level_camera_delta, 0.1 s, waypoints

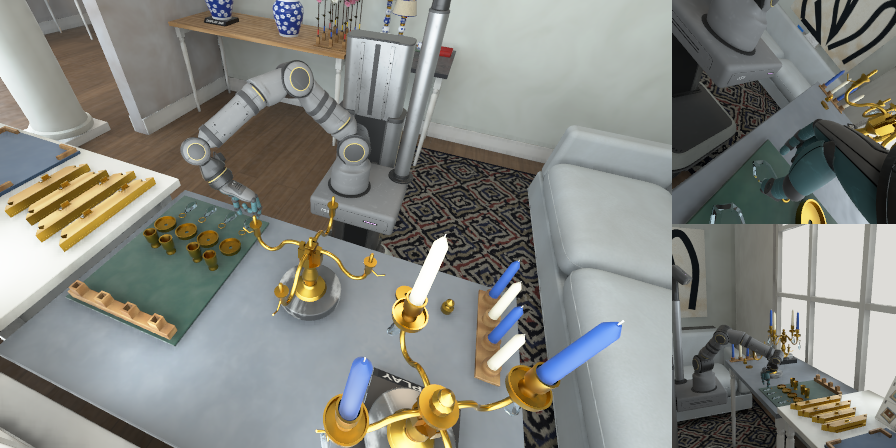R -208 618 654, 0 100 1, 97 0 -25, 25, tips 13 14 105, 13 65 105, 5 37 62. Base. Camera 656, 5 70 71, 100 -7 0

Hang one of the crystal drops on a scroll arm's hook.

R498522500499501500499t500500500i500500500m500500500 B500500500
